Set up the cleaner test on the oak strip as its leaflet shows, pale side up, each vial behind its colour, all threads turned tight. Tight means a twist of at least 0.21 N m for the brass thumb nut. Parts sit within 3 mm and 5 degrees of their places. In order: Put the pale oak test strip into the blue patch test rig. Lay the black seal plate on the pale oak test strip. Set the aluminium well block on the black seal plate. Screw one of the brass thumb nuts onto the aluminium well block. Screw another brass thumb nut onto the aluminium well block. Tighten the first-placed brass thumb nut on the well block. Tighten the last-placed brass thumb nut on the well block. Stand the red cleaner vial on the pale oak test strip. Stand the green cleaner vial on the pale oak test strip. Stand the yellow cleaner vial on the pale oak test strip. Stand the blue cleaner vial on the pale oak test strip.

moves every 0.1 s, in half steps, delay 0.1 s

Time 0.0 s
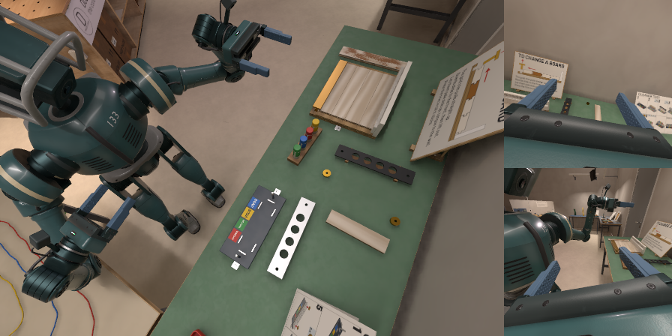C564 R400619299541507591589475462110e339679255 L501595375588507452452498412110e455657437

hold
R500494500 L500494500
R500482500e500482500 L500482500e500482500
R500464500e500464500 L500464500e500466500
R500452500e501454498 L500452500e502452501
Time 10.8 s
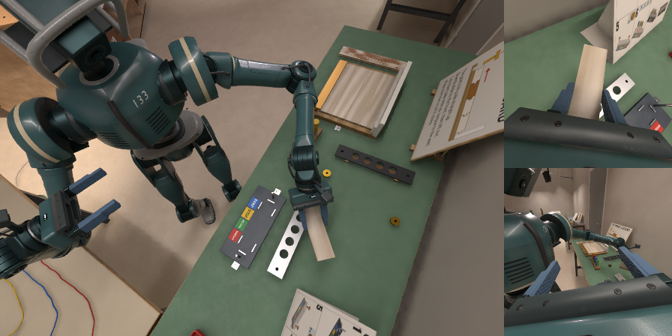C564 R409601296574507567566475429110e336661280 L519672287511575435401500484049e517636398

L413500508500538500500
L414500509499538502500
L413502508499538502500
L414506509500538500500
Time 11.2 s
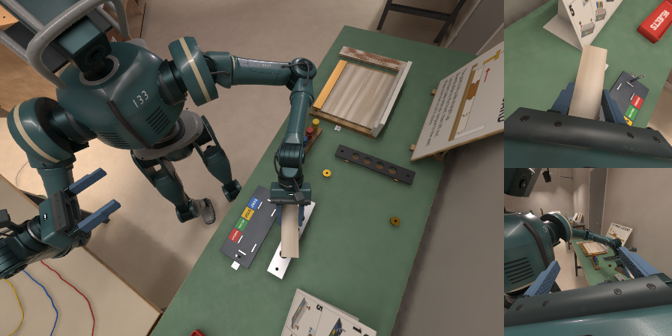C564 R409601296574507567566475429110e336661280 L501672289492575434401500512049e517636399

L415508507500538500500
L417518508500536500500
L421530510500534500500
L435548509500528500500
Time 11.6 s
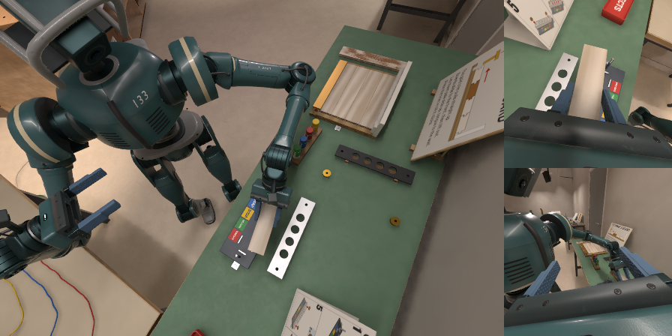C564 R409601296574507567566475429110e336661280 L483675290475575439408501538049e516640396

L455560507499520502500
L475568504499510502500
L489566503500504500500
L496552502
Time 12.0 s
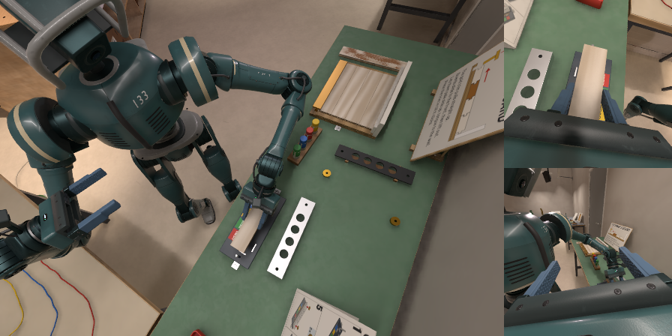C564 R409601296574507567566475429110e336661280 L474688291467575442413500550049e513646396

L499536502
L502516501
hold
L500500500
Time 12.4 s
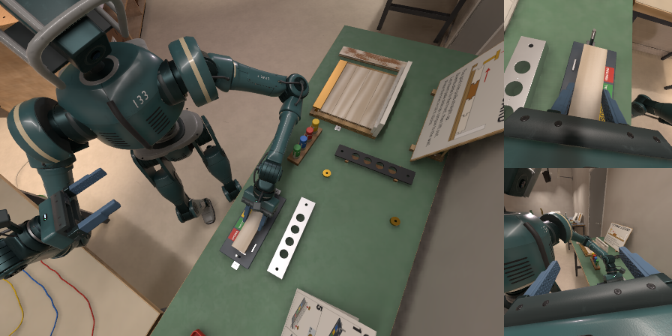C564 R409601296574507567566475429110e336661280 L474694291467575442413500550049e512648396

hold
L500500500
L503502499
L507506499
L508508498
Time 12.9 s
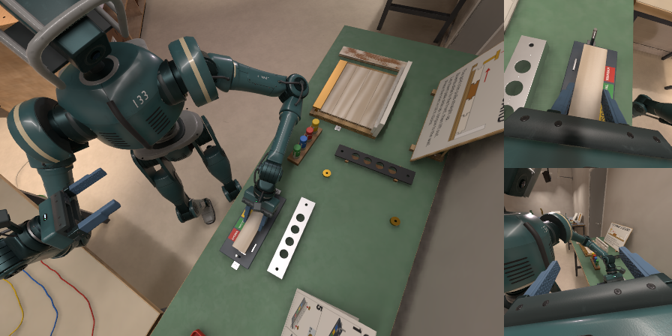C564 R409601296574507567566475429110e336661280 L475695291467575442413500550049e512648396

L506510497
L505510498
L505510498498500499500
L504510500
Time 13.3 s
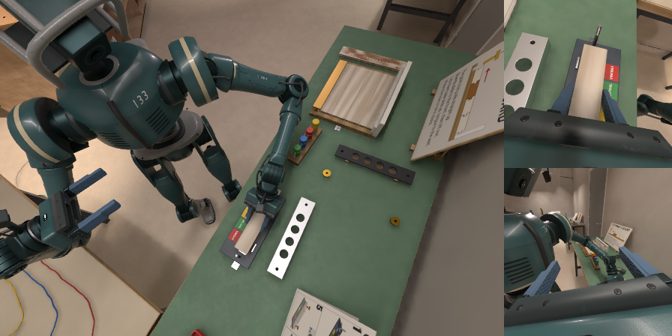C564 R409601296574507567566475429110e336661280 L476697291467575442413501550049e512649396

L502510501
L502512501
L502512501
L502512501
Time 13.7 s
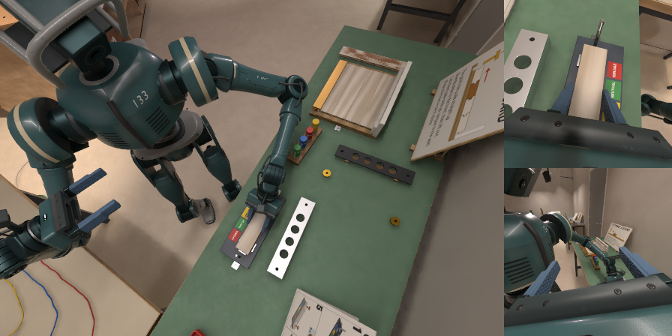C564 R409601296574507567566475429110e336661280 L477700291468575442413501550049e511650396

L500510500
L500508500
hold
hold
L500504500501500498531
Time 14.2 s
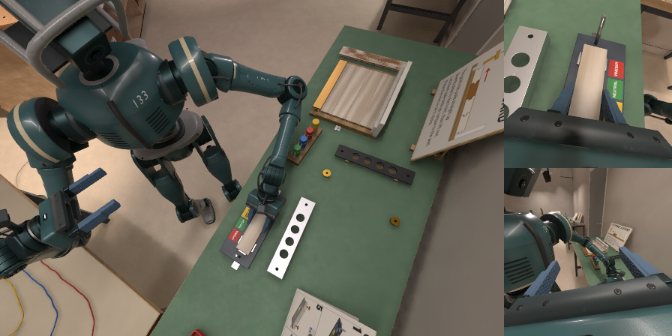C564 R409601296574507567566475429110e336661280 L477701291468575442413501550049e511650396

hold
hold
hold
hold
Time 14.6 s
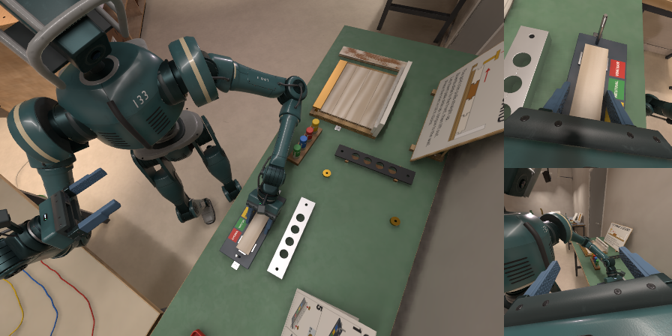C564 R409601296574507567566475429110e336661280 L477701291468575442413502550073e511650396

hold
L497500501
L500488500
L507472499500496500500
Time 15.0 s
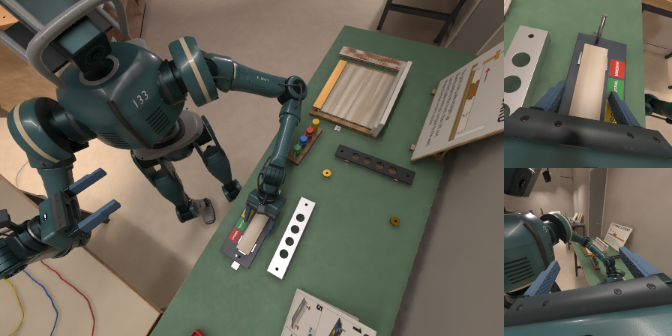C564 R409601296574507567566475429110e335661280 L477701291468575442413501550080e511650396

L522458498499486502500
L533460498500478500500
L543470497500470500500
L552482497500464500500
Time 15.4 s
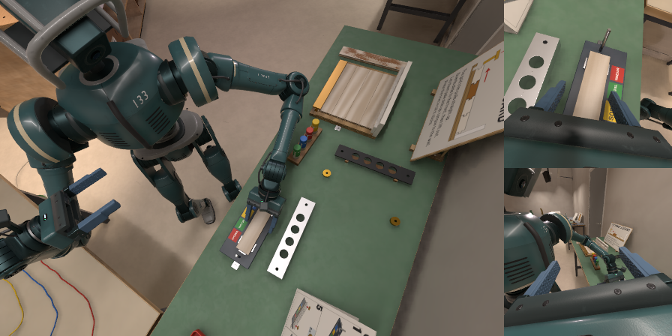C564 R409601296574507567566475429110e336661280 L482693291475575439408501540080e513646398

L556492499500462500500
L556496502500464500500
L558498503500462500500
L558500508500462500500
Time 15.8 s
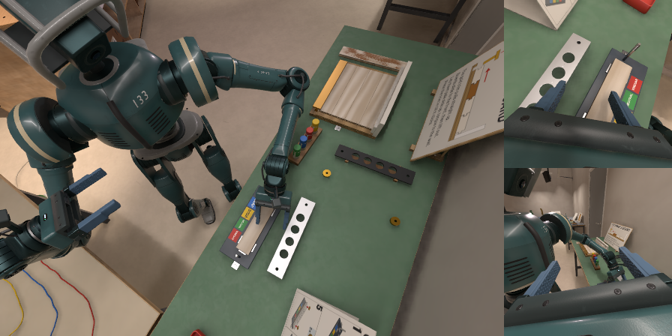C564 R409601296574507567566475429110e336661280 L493691291492575434401501513080e513645401

L564500513500462500500
L571500522498462499500
L578500533498462499500
L583502540500462500500e507464532
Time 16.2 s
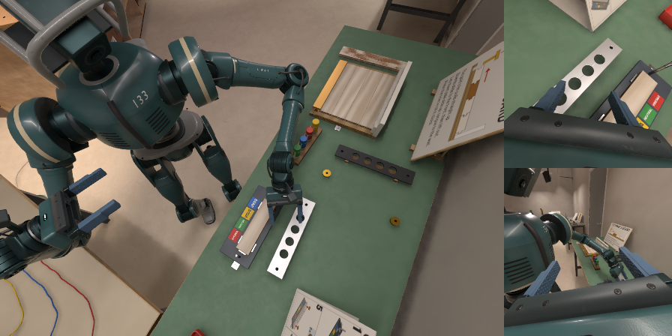C564 R409601296574507567566475429110e336661280 L507691294510574434401501485080e512643406

L588502548500464500500
L593502555500464500500
L590500560500466500500
L591500563501466498500
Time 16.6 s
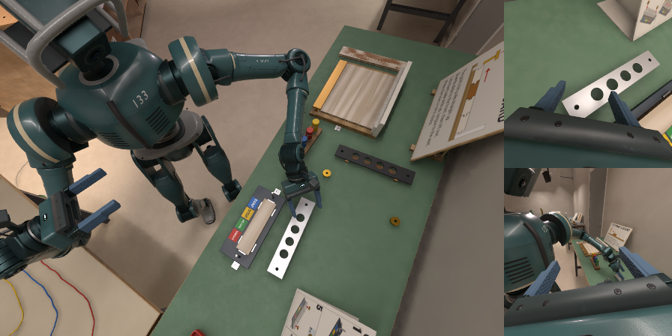C564 R409601296574507567566475429110e335661280 L526692305527574439409500460080e514632413

L595502568503466499500
L593502571502468501500
L588500571500472500500e518370476
L585500569500474500500
